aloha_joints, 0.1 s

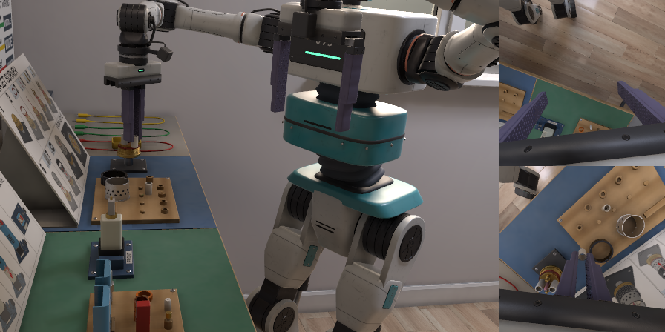R joints 98 55 -95 103 -85 90 -53, 458 -274 966, 1 0 -100, 98 19 1, 14. L joints 117 45 -92 97 112 -104 55, 439 221 1125, 0 0 -100, 0 100 0, 128. Torso joints 369. Base. Camera 1123 789 1323, -67 -68 -32, -73 68 8
[2.050, 0.784, -1.607, 1.696, 1.954, -1.823, 0.957, 1.00, 1.713, 0.965, -1.657, 1.805, -1.486, 1.575, -0.920, 0.11, 0.369, 0.000, 0.000, 0.000]

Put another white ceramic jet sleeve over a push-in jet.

[2.051, 0.783, -1.607, 1.696, 1.954, -1.824, 0.958, 1.00, 1.743, 1.093, -1.635, 1.834, -1.470, 1.641, -1.042, 0.00, 0.369, 0.000, 0.000, 0.000]
